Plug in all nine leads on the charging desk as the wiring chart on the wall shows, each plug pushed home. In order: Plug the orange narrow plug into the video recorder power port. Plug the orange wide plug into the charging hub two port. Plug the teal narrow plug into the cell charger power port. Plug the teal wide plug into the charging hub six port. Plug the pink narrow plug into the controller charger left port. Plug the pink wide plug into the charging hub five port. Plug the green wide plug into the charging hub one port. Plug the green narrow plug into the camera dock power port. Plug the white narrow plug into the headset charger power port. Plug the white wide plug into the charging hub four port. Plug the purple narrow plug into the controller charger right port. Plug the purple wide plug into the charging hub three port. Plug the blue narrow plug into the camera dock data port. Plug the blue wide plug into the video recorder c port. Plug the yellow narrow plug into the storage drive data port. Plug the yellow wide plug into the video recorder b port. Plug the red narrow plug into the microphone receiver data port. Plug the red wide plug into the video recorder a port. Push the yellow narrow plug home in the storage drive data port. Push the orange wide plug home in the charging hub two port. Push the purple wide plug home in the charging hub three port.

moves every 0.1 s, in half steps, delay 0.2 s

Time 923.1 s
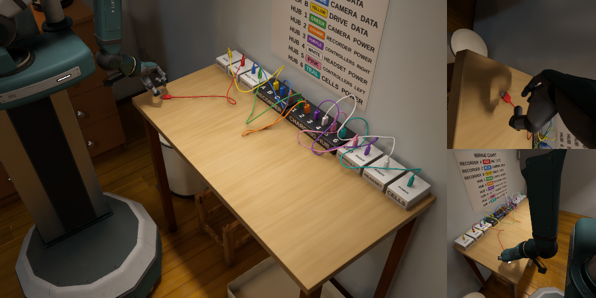C543 R440711554555582484528500596014t517526606i518568608m506544574e415578540

hold
R498500498
hold
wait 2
R511522506
R522546513
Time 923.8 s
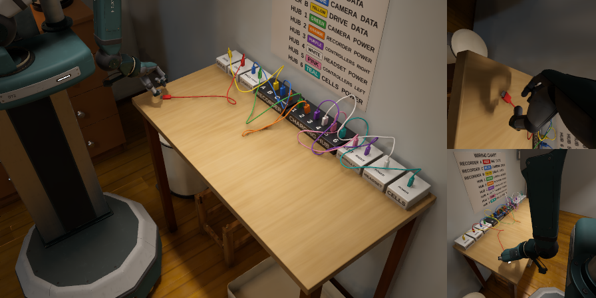C543 R440711554555582484528500596014t517526606i518568608m506544574e415578540

R518548512
R509536506
R502524502500498498500
R500516502
R500508500500500500500
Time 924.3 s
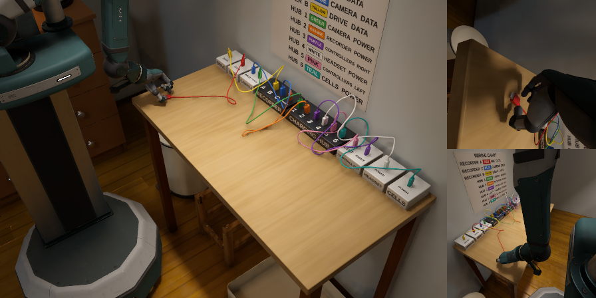C543 R444721556555582484528500596014t517526606i518568608m506544574e419588543

hold
hold
Rt501505501i500496501
hold
Rt501504500
Rt501502500i501495500
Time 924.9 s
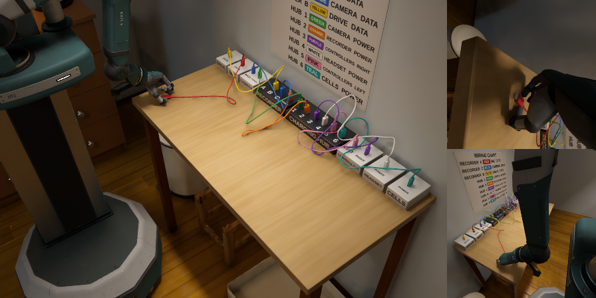C543 R444722556556582484528500596012t517528606i517566607m506544574e419589543

Rt501502500
Rt500498500i500495500
Ri500500501
Rt500500499i500498499m500500499
Rt501504498i501496498m500500497
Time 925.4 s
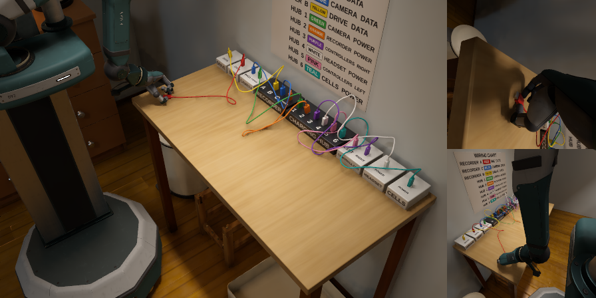C543 R444722557556582484528500596007t517531606i518562607m506544574e419589543

Rt501506498i501495498
R498504498m500500497
Rm500500497
Ri501495499m500500497
Rm500500497
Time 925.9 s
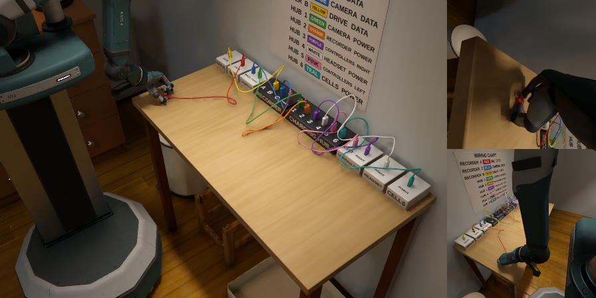C543 R444722556556582484528500596005t518533605i518561606m506544570e419589543

Rm500500497
Ri501494498m500500497
R500504498501504506500
R500504498505514517500m500500497
R501504496507522524500
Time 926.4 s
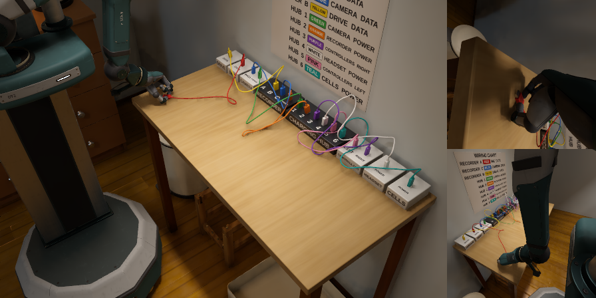C543 R444722557554583484529500596005t518533605i518561607m506544565e419589543

R501504496509526524500
R501504496511526525500m500501499
R501504496512528523500
R501504496512528523500
R500504498512528521500
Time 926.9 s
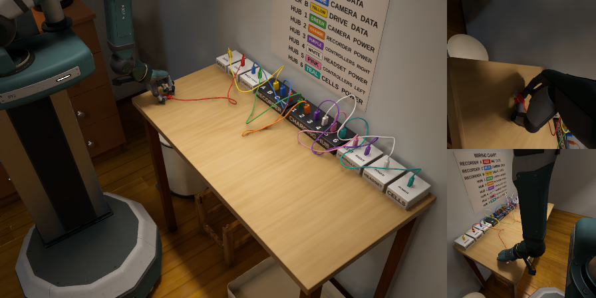C543 R443722556531593483550499587005t518533605i518561607m506545563e418584541

R500504498514530519500
R501504496515530517500
R501504496515530517500
R501504496515532515500
R501504496517532516500
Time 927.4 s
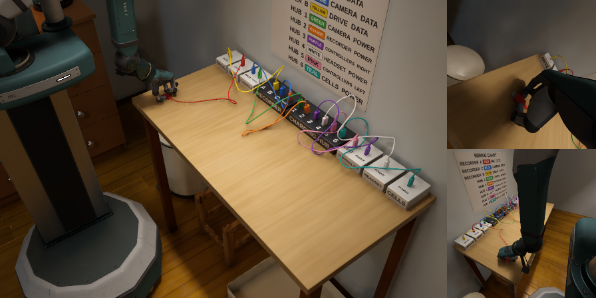C543 R442723556511599490571500571005t518533606i518561607m506545563e419582539

R501504496518530514500
R501502496518530512500
R499502496518530512500
R498504498518530512500
R498504498520530510500
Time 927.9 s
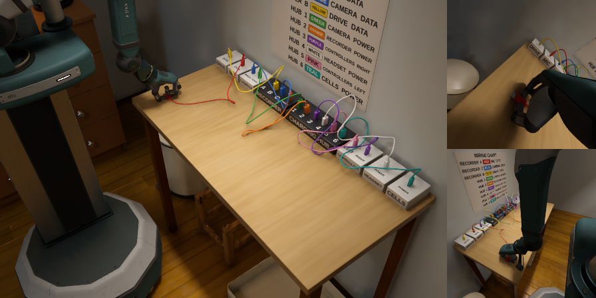C543 R442723557498600505588499548005t518533606i518561607m506545563e420583537

R499502496521530508500
R499502496521530506500
R498504498523530507500
R496504497523530505500
R496504497526528503500
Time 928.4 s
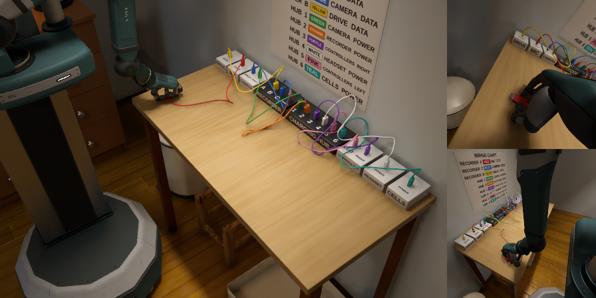C543 R442723557495597525597500522005t518533605i518561607m506545563e421585537

R498504498526528503500
R498504500526526501500
R498504500529526500500
R498504500529524500500
R496504497529524498500
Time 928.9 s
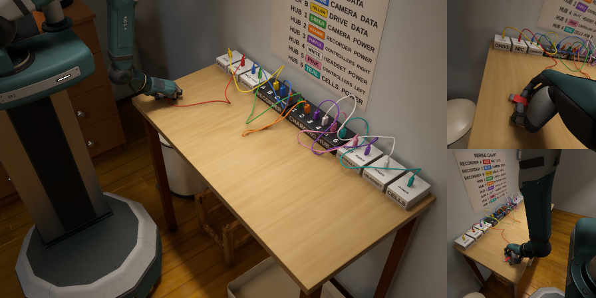C543 R442723558502588548600499498005t518533605i518561607m506545563e424591537

R496506497531522496500
R498506500532520494500
R498506500532518494500
R498506500534518493500
R498504500528512494500
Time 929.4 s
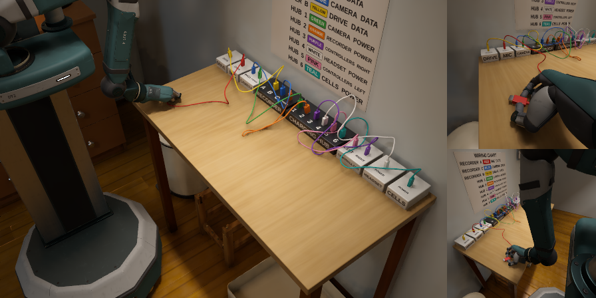C543 R442722558515571569598499479005t518533605i518561607m506545563e426603538

hold
R500504500504502501500
hold
hold
R500500500500500500500
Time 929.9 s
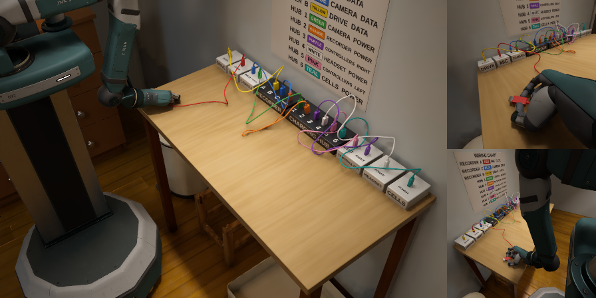C543 R442722559521562575596499474005t518533606i518561607m506545562e427608539

hold
hold
hold
R500500500500500500500
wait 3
Rt499502499i500496498
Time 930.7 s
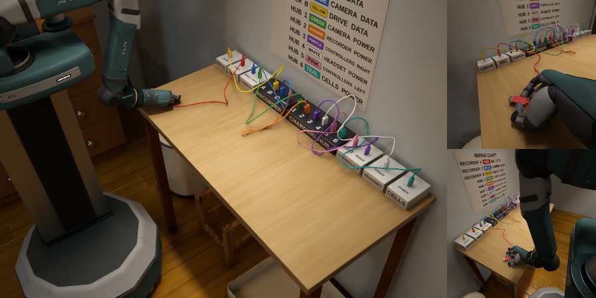C543 R443722558521563575596499474005t518533606i518561607m506545563e427608538

R498504500502500500500t500501500i500499500
R498506502t500499500i500501500
R498506502502500502500i500501500
Rt500499500
hold
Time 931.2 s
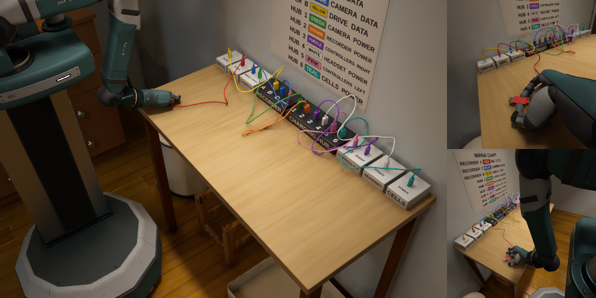C543 R443722558521562575596499474006t518532606i518562608m506545563e427608538

hold
Rt500501500m500499512
Rt500503499i500497499m500499510
Rt501505498i501495498m500500506
Rt500506498m500501498
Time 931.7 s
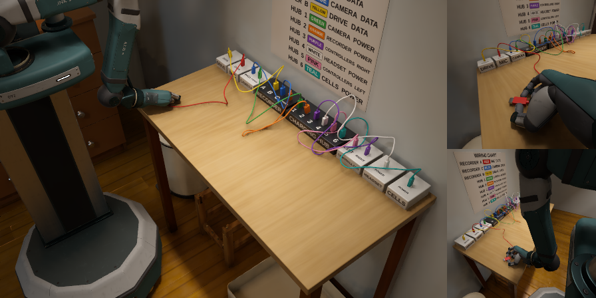C543 R442722558521563575596499473005t518532606i518562607m506542569e427608538

Ri501495498
Rm501500497
Rm501500497
Ri501495498
R495506503m500500497
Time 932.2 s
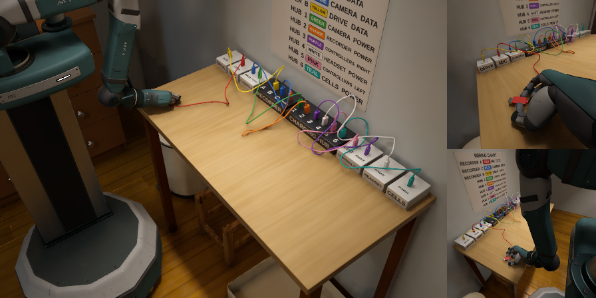C543 R443722558521562575596499473004t518533606i518562607m506543567e427608538

hold
hold
Rt501506497i501493497m501501498
R498504502t501508496i501491496
R498498502t501509496
R498490502m500501499
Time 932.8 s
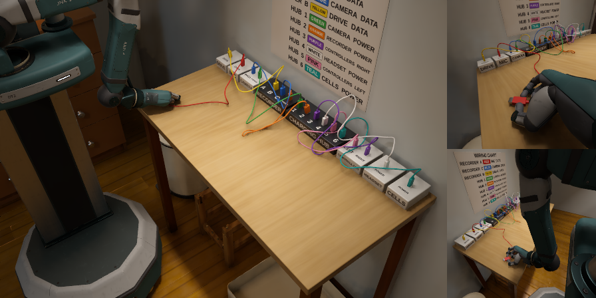C543 R442722558521562575596499474005t518533606i518561607m506544564e427608538

R500476502
R502462498498500500500t500506497i501494497
R512448490496502501500t500504498i501496498
R529440479493506503500
R552450466491510502500
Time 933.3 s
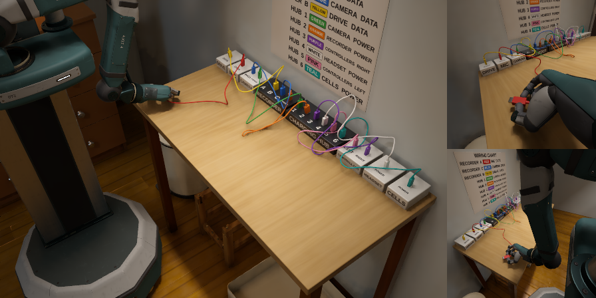C543 R443714558521564574596500473005t518533606i518561607m506545563e426599537

R571466454491514502500
R583478446491516502500
R586484442491516504500
R584484442491516504500t500506498i500495498
R584484440491514502500t501507497i501494497
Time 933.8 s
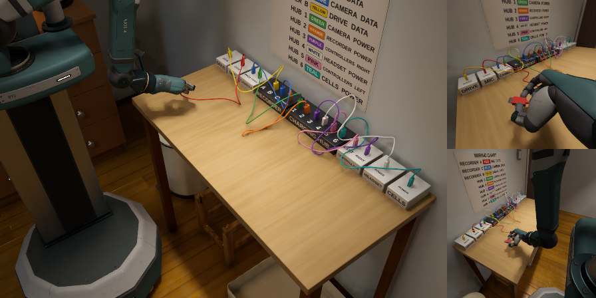C543 R462706546528570566592500461005t518533606i518561607m506545563e427584523

R584484440491514502500i501493497
R584484440493512505500t501508496i502492496
R584484440493512505500t501509495i502491496
R579484443493510505500
R549490461495506503500t500510495
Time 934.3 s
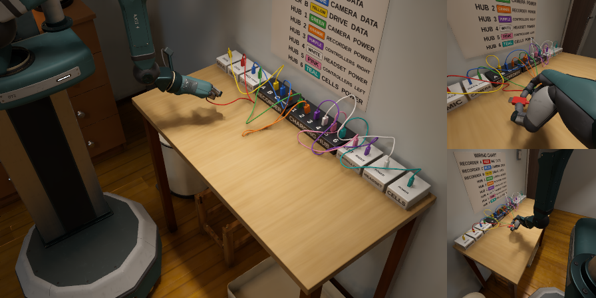C543 R485702531533575557587500450005t518533606i519561607m506545563e428578510

hold
R501498494t500508496i500493496
Rt500505498i500495498
Rt500504498i500496498
hold
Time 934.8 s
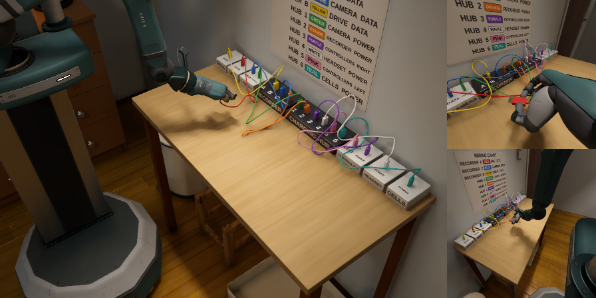C543 R491701526533577555585500448005t518533606i518561608m506545563e428577507

B496500500
B485500500
B470500500
B456500500
B447500500
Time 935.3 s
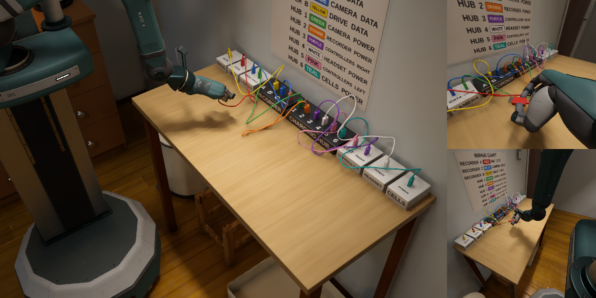C543 R488701531533577555585500448005t518533606i518561608m506545563e425577512

B444500500
B447500500
B455500501
B468500501
B483500500
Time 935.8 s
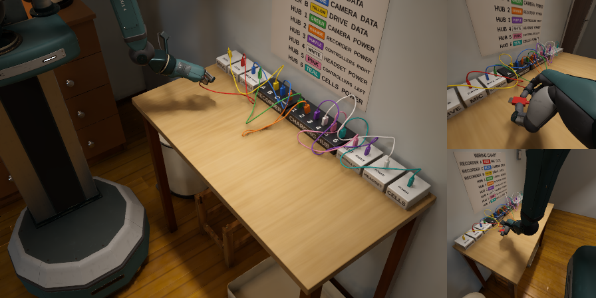C543 R472701555534577555585500448005t518533606i518561608m506545563e410577535

hold
hold
hold
hold
hold
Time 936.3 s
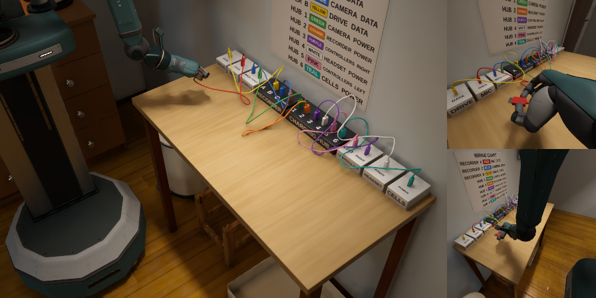C543 R470701558534577555585500448005t518533606i518561608m506545563e407577539

hold
R536504475495502503500
R574508450488502508500
R588506441482498508500t501505498
R585502444478492510500t501506498i501495498
